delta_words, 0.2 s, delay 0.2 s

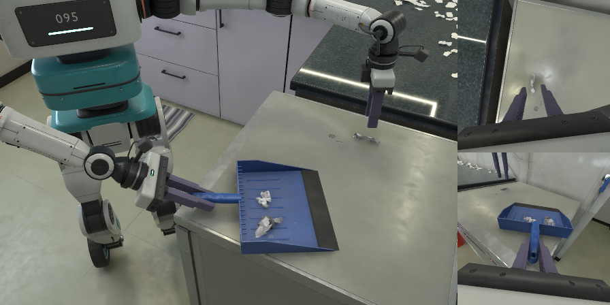R -60 689 561, 85 53 2, 3 0 -100, 22. L 379 644 809, 9 100 -2, -16 0 -99, 39. Camera 728, -1 69 72, 100 2 0

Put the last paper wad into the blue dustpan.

R right 0 tipaway 0 close 22 L right 5 away 4 tipaway 0
